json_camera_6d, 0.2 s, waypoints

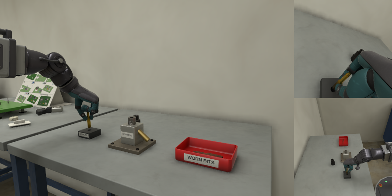R -223 72 778, -7 95 31, 89 -8 45, 0, tips 16 40 122, 16 61 122, 6 34 81, -8 28 68, -17 30 59. Base. Camera 264, -2 -99 -16
{"arm": {"position": [-0.223, 0.072, 0.778], "rotation": [-0.452, -0.310, 0.836, 0.889, -0.084, 0.449], "gripper": 0.000, "thumb": [0.016, 0.040, 0.122], "index": [0.016, 0.061, 0.122], "middle": [0.006, 0.034, 0.081], "ring": [-0.008, 0.028, 0.068], "little": [-0.017, 0.030, 0.059]}, "base": [0.000, 0.000, 0.000]}

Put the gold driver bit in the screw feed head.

{"arm": {"position": [-0.222, 0.031, 0.771], "rotation": [-0.452, -0.311, 0.836, 0.889, -0.084, 0.450], "gripper": 0.000, "thumb": [0.017, 0.053, 0.117], "index": [0.018, 0.052, 0.120], "middle": [0.006, 0.033, 0.078], "ring": [-0.008, 0.028, 0.065], "little": [-0.017, 0.031, 0.057]}, "base": [0.000, 0.000, 0.000]}
